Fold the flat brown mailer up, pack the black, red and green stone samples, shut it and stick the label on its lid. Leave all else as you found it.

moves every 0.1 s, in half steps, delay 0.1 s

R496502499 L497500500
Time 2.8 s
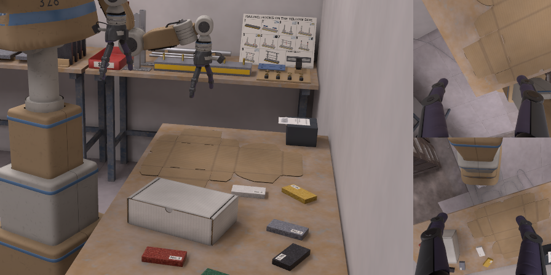C520 R436616730500600500548500588126t500426646i500574647e413534685 L504649804500600500452500412126t500575646i500426647e439611814

hold
hold
hold
L497502498
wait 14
L498500499
L504498495502502497500
L510494487503506492500
L517490478504510488500
L524488468506512485500
L531484459507516480500
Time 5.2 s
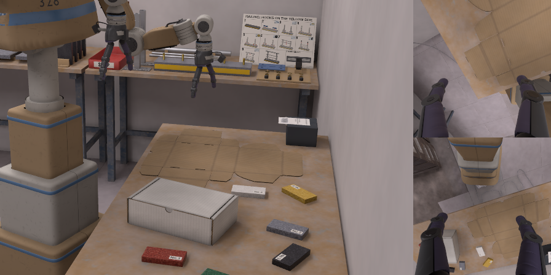C520 R436616730500600500548500588126t500426646i500574647e413534685 L507648801506600503448505415126t500575646i500426647e440611814

L534480448508520476500
L533476440508522473500e525488504
L532476431507526470500
L529476419509530469500
L525470404508534463500
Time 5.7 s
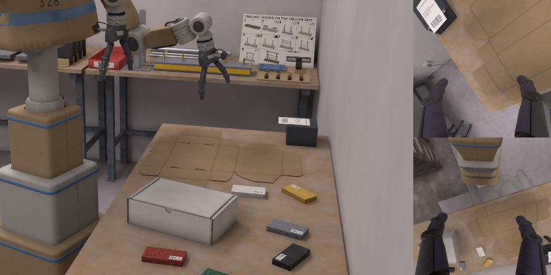C520 R436616730500600500548500588126t500426646i500574647e413534685 L517641785530595507435526429126t500575646i500426647e445608815

L526454389504536458500
L531424363497538448500
L527388335486542439500
L506366316476548439500e567442481
L471368313473556447500e570430480
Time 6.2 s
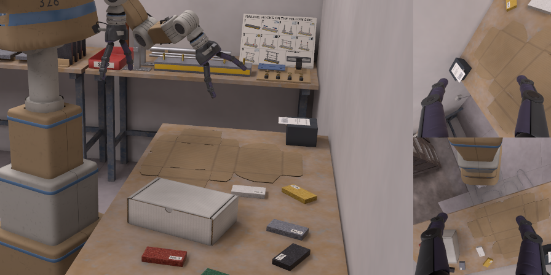C520 R436616730500600500548500588126t500426646i500574647e413534685 L526620748570571488434557451126t500575646i500426647e459598813

L435390318477568455500e567422481
L410420334495582461500e558418476
L397436344517600455500e553410470
L393454366537610448500e547402465
L399480405550606445500e540394467
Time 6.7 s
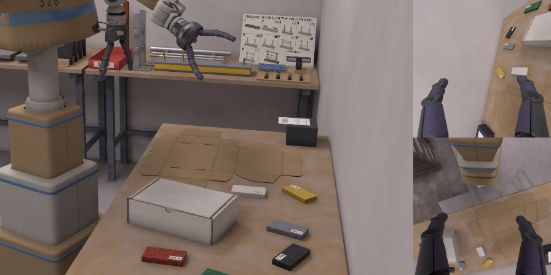C520 R436616730500600500548500588126t500426646i500574647e413534685 L507595702562541433444583498126t500575646i500426647e475574807

L410502447557600445500e535382474
L430520490561590453500e526382482
L454530528563580460500e517382488
Re498490499 L478532556563568467500e507382490
L499526577561556473500e499388492
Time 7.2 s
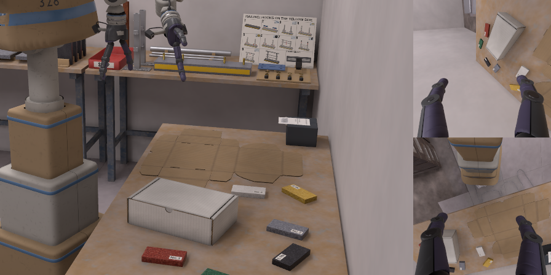C520 R436616730500600500548500588126t500426646i500574647e413534685 L487599696521563425512574566126t500575646i500426647e480546803

L512514590557544481500e492398494
L522502597554534485500e487404498
L524492594547526491500e482414497
L522484587542518494500e481428498
L518480576534512498500e481440498
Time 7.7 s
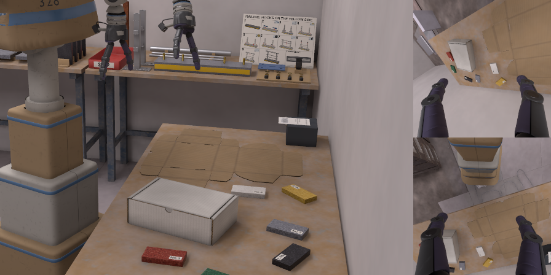C520 R436616730500600500548500588126t500426646i500574647e413534685 L493602722511589457546534582126t500575646i500426647e478525804

L513480565528508499500e481446498
L508482549520506500500
L504486531513504500500
L501492516508500499500
hold
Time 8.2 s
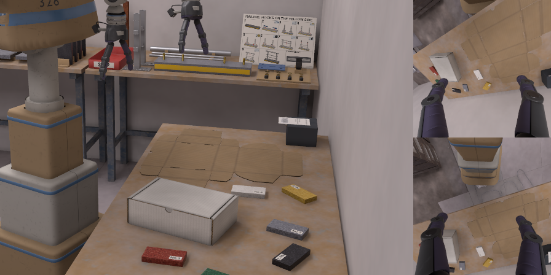C520 R436616730500600500548500588126t500426646i500574647e413534685 L496597736509596473551519584126t500575646i500426647e476518806

L496500499
hold
hold
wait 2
L494502498
L493502500
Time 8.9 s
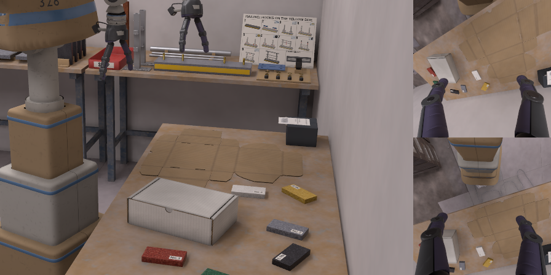C520 R436616730500600500548500588126t500426646i500574647e413534685 L496597736510596475550517585126t500575646i500426647e475517805

hold
L496502499
hold
Rt500502500i500498500 Lt500498500i500502500
R500496477500500497500t500512500i500488500e493474480 Lt500488500i500512500
R503490450501500496500e485458454 L497502500500502500500t500488500i500512500
R504488435502500494500t500510499i500490499e478446443 Lt500490500i500511500
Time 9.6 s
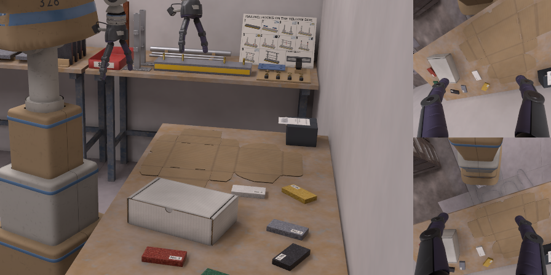C520 R436615727501600500548500588116t500433647i500566647e412531681 L496597737510596475550517585116t500567647i500434647e475517805

R506488429502500494500t500507499i500490499e474444442 Lt500493500i500511500
R505486431502500494500t500506500i500489500e473456447 L496502499t500495500i500511500
R505486434500498493500t500505500i500488500e472470444 Lt500495500i500511500
R505486431500498493500t500506500i500488498e471478443 Lt500494500i500511499
R506486429502500494500t500507500i500488494e468482443 Lt500493500i500511495
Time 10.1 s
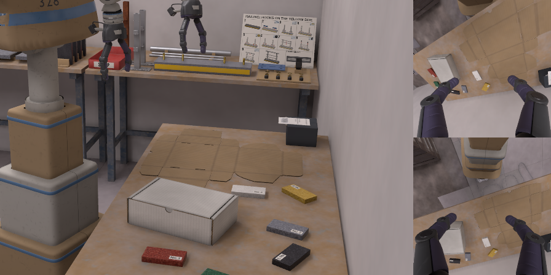C520 R439611709507600502547495588088t500445646i500549647e405522665 L496597736510596475551517584089t500556646i500450647e475517805

R505488431502500494500t500508500i500487488e465482446 Lt500492500i500512490
R504488432500500493500t500508499i500489486 Lt500492499i500512485
R505486434499500494500t500508496i500496493 Lt500492496i500504493
R506486432499500494500t500508492i500498495 Lt500492493i500503494
R506488432500500493500t500509489 Lt500492490i500501497
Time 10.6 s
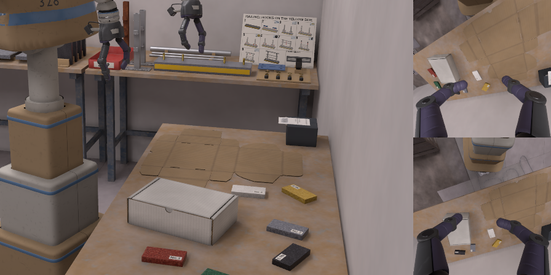C520 R441606690513599503547491588059t500458643i500533633e396520651 L496597736510596475551517584060t500543644i500466634e475517805

R506488432500500493500t500505493 Lt500494492
R506486432500500493500t500503496 Lt500497495
R506486432500500493500t500502496 Lt500498496
R506486432500500493500t500503496 Lt500497496
R505486431500500493500t500503501i500494498 Lt500497500i500504499
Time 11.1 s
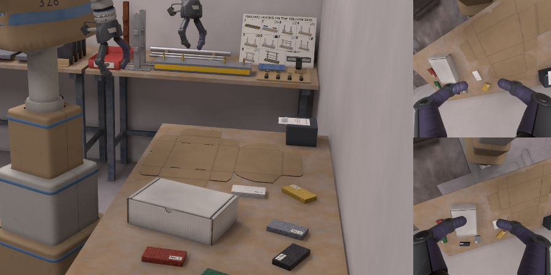C520 R444602671519598504546487588050t500466632i500532630e385520640 L496597736510596475551517584050t500535633i500468631e475517805

R505488434t500500501i500500501 Lt500502503i500500499
R506488436499500494500t500499500i500501501 Lt500499498i500499500
R507486435500500493500t500500497i500503501 Lt500499497
R507486435500500493500
R504492455 Lt500500499
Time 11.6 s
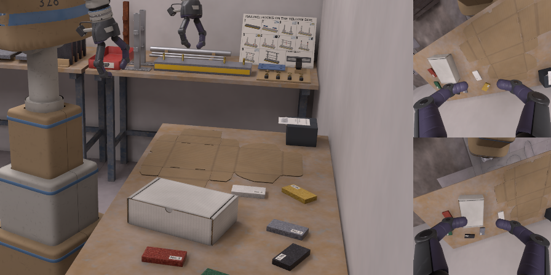C520 R446598652525597506545484588048t500467631i500531631e377520634 L496597736510596475551517584048t500533631i500468630e475517805

R500498483500500497500
R498500499
hold
hold
hold
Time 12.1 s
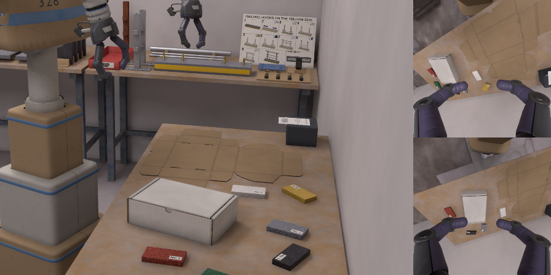C520 R447597648527596506544483588048t500467630i500532631e376520633 L495597736510596475551517584048t500533630i500468630e475517805

R498502503
R496504505 L499502504
hold
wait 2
R496502502
R496508502e503508502 L498508503e498506496
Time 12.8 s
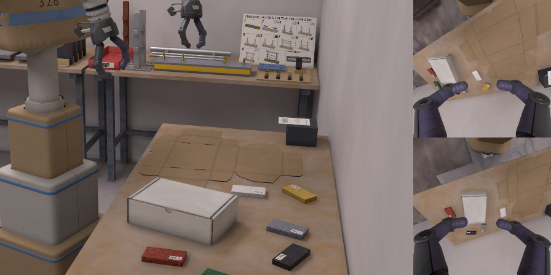C520 R447598648527596505544483588048t500467630i500532631e376521633 L496597736510596475551517584048t500533630i500468630e475517806

R499518502e506526499 L498520503e502526497
R499530502e507540500 L498530503e505542496
R499538502e506548499 L499538502e505550496
R496548502e506554499 L499548502e505554496
R496556502e508560499 L498556503e506560495
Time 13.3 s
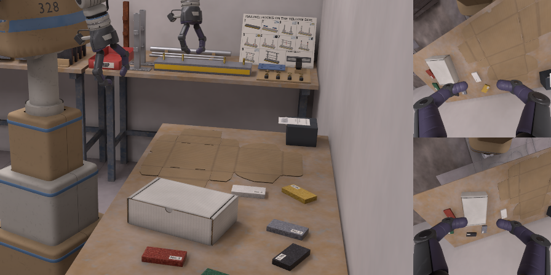C520 R447605648527596505544483588048t500467630i500532631e376534631 L496605736510596475551517584048t500533630i500468630e477530806

R498548503e507552500 L498548503500500500500e504552495
R498544503e508546503 L498544503e502546494
R496544502e508544503 L496544502e502544494
R499540502e508540503 L497540500e499540494
R499540502e508540503 L499542502e499542494
